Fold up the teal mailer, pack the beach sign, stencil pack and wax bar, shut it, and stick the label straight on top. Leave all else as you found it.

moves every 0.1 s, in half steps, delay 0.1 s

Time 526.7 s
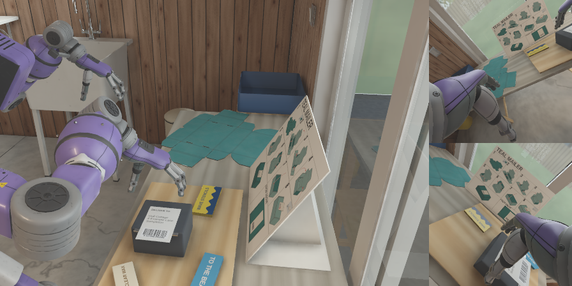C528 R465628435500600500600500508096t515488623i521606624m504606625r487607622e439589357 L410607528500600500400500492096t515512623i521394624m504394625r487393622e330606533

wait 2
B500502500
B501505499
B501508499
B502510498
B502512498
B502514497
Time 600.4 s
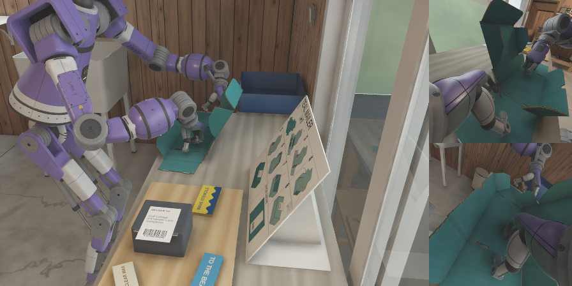C528 R479661542497599490533510594029t516516607i516577606m506543574r490540566e412618487 L494653601447575461438496578031t516484607i516421608m506456574r490460566e437610658

L486502469474524447500
L495504463481522437500
L501504458497512436500
L506502466508504445500
L508494511515506458500
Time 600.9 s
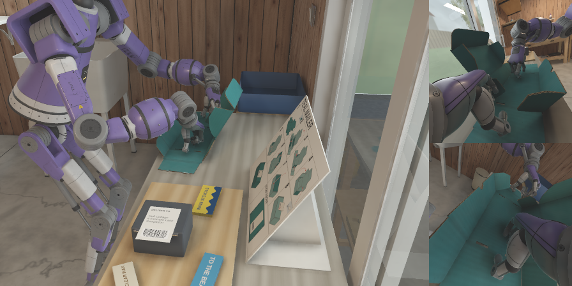C528 R479661542497599490533510594029t516516607i516577606m506543574r490540566e412618487 L492654592480588457460533586029t516484607i516423607m506456574r490460566e427617658

L514488561520512472500
L515486582523526481500i500499501
L514490578524538485500
L506500567524544488500i500499500
L500508564524546488500
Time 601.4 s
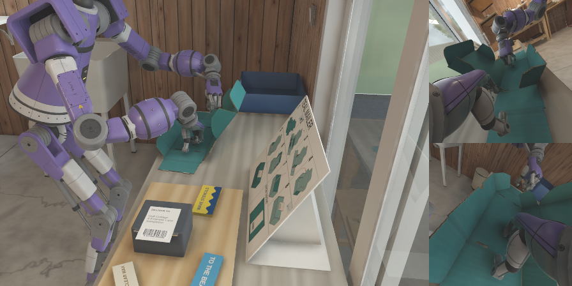C528 R479661542497599490533510594029t516516607i516577606m506543574r490540566e412618487 L496652607495597476486523596030t516484607i516422608m506456574r490460566e428612664

L492520561523546489500
L486528549521544491500
L488522531514528495500
Ri498510507 L496510513506512497500
hold
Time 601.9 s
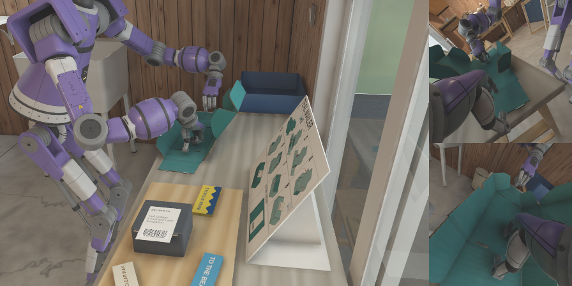C528 R479661542497599490533510594029t516516607i516577606m506543574r490540566e412618487 L493656620499600493520507598030t516484607i516422607m506456574r490460566e433607666

L503502497
hold
hold
L501514499
L499526499501498501500
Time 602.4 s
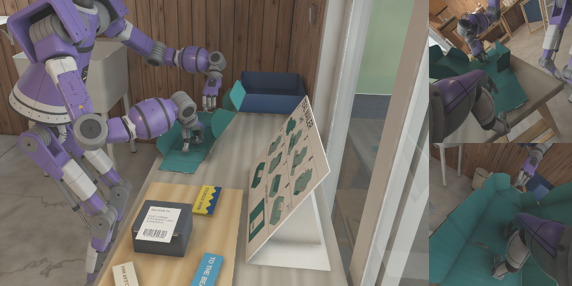C528 R479661542497599490533510594029t516516607i516577606m506543574r490540566e412618487 L493656620499600493520507598030t516484607i516422607m506456574r490460566e433607666

L499530499
L500524497
L502516493
L500508489
L500506489
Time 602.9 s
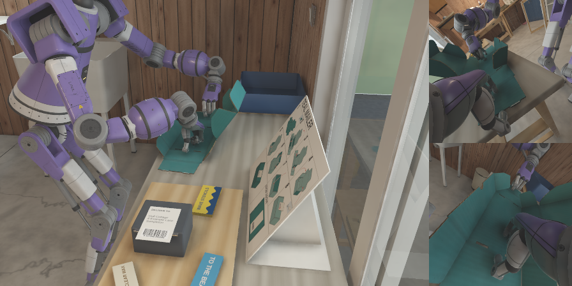C528 R479661542497599490533510594029t516516607i516577606m506543574r490540566e412618487 L493662619498600494520506598030t516484607i516422607m506456574r490460566e433608665

L499506490t499500500
L500506492
L499506493
hold
L500506494
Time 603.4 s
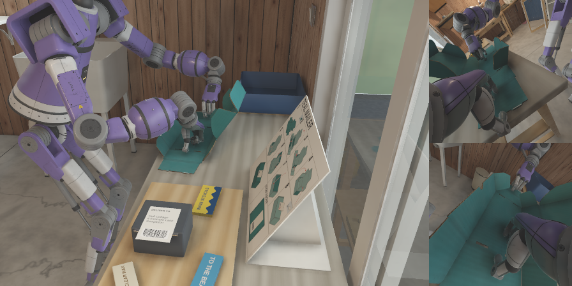C528 R479661542497599490533510594029t516516607i516577606m506543574r490540566e412618487 L492662618499600494519506598031t516485607i516422607m506456574r490460566e433609664

hold
Lt500499500
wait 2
Ri498511506 L500504494
L500502494
L500496494t500498499
L500488494
L499478490
L498466483
L498458474
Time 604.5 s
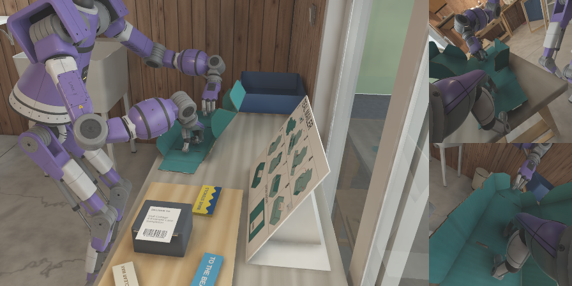C528 R479661542497599490533510594029t516516607i516577606m506543574r490540566e412618487 L492659617499600494519506598031t516485607i516422607m506456574r490460566e432608665

L495458466e506492506
L494464459t499496498
L490472452
L491478450t499494497
L495484472
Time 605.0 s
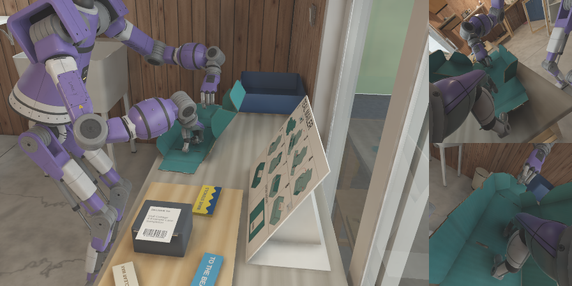C528 R479661542497599490533510594029t516516607i516577606m506543574r490540566e412618487 L491649612499600495519505598032t517486607i516422607m506456574r490460566e434606666

L501486501
L505476517
L507462519t500503501
L505450509
L503448503499500501500t500503501
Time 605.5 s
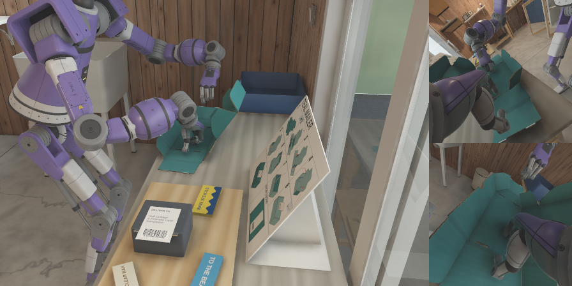C528 R479661542497599490533510594029t516516607i516578606m506543574r490540566e412618487 L491642611499600494520506598027t516481606i516422607m506456574r490460566e435604667

L503464500
hold
hold
hold
Ri498510507 L501502499
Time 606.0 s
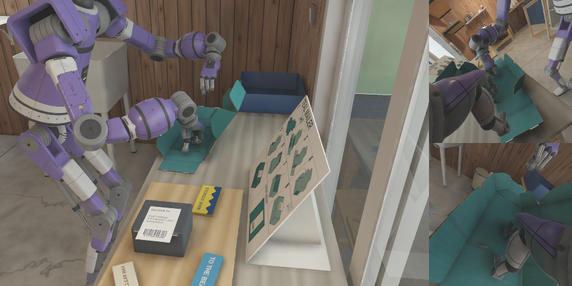C528 R479661542497599490533510594029t516516607i516577606m506543574r490540566e412618487 L491634611498600493519507598029t516483607i516422607m506456574r490460566e436602668

R493526493 L500502494
R490504490 L495504477506496500500
R486478486494502503500 L488506453513490499500
R471456484507514502500 L477506425521484496500
R455440485521530499500i501500500 L471506409524480496500
R442444486534542498500i501493496 L471518400521482496500
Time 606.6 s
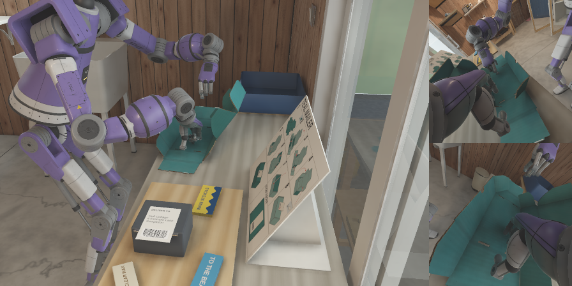C528 R476656540496600491537510593034t516516607i514587613m506543574r490540566e410617483 L489635603499600501513499599029t516483607i516422607m506456574r490460566e437604666

R438456487540548495500i501492495e380506465 L476534403517486498500
R438466490543548495500e366506476 L486554416510492499500
R435470493543548495500e359500489 L491570431
R428480494543548495500e347494503 L495590455
R428492497538544496500i500499500e350488520 L496594479
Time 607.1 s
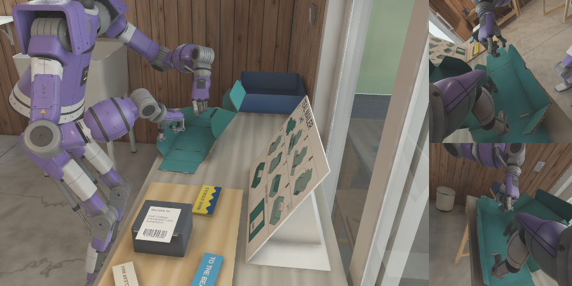C528 R461645539503597526570480569030t516516607i516579608m506543574r490540566e380618476 L484645581500599514503486599029t516483607i516422607m506456574r490460566e441610652

R435516502526530498500e378486526 L499578496
R450534503e422486520 L500550503
R473532504 L501534510
L500528511
L500528514
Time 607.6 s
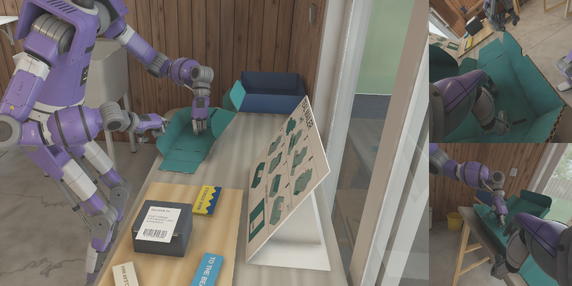C528 R448648539512590541581467548029t516516607i516578608m506543574r490540566e354615480 L483661578500599513503487599029t516483607i516423606m506456574r490460566e437615649

L500530517i499499503
Li499500504
Li499500505
Li499500506
Li499500507
